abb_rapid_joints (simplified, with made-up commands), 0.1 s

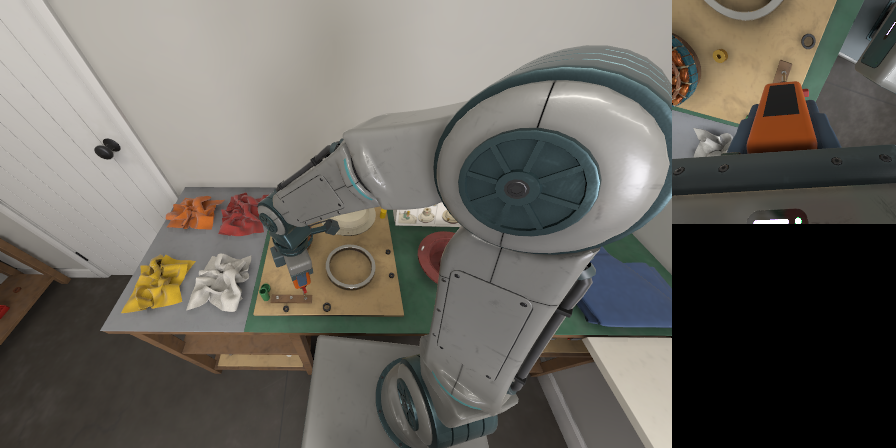R joints -18 9 36 129 -8 44 120, 283 279 180, 0 0 -100, -87 -49 0, 42. Torso joints 530. Base. Camera 0 159 716, 64 7 -77, 10 -99 0
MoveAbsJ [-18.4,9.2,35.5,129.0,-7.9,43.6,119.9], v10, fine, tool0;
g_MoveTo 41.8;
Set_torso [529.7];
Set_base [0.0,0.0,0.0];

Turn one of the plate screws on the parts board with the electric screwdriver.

MoveAbsJ [-18.3,8.9,35.6,128.8,-7.6,44.0,119.7], v20, fine, tool0;
g_MoveTo 31.8;
